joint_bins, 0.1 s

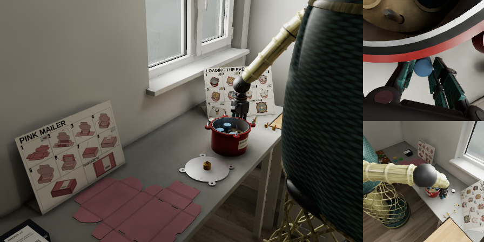R joints 101 32 29 90 -73 -37 -51, 752 -304 52, -1 0 -100, 100 8 -1, 34. Torso joints 838. Base. Camera -343 756 810, 76 -49 -44, -54 -84 0

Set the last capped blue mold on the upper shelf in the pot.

136 130 128 133 130 124 127 70 127 128 128 128
